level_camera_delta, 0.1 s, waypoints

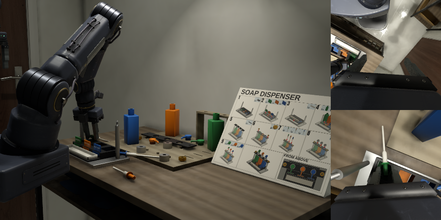R -292 353 1509, 9 97 22, 92 0 -39, 30. L -642 68 1445, 0 100 0, -93 0 37, 110. Base. Camera 1192, 0 16 99, 100 0 0

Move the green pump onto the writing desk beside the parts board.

R500500500500500500477 L500500500 B500500500
